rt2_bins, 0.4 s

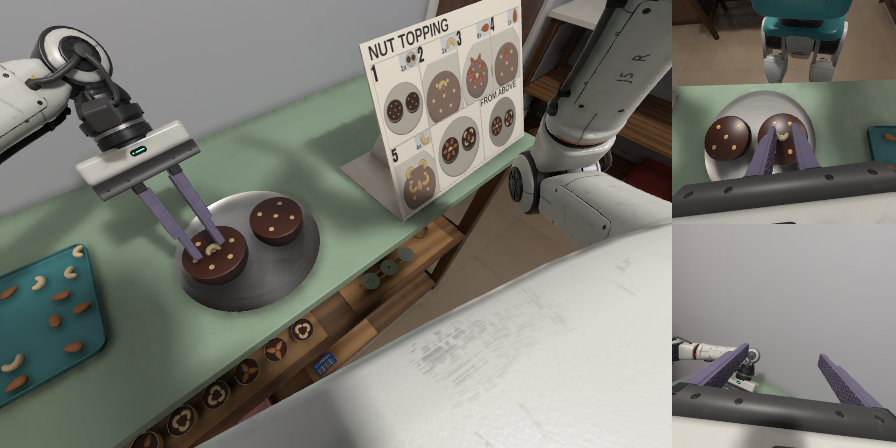R 446 -153 429, 79 61 -7, 61 -79 4, 128. L 445 38 70, -51 -18 -84, -34 94 0, 28. Camera 137 -33 445, 54 -26 -80, -44 -90 0

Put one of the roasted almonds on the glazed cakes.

0 128 128 128 128 128 128 0 138 170 135 122 141 196 206
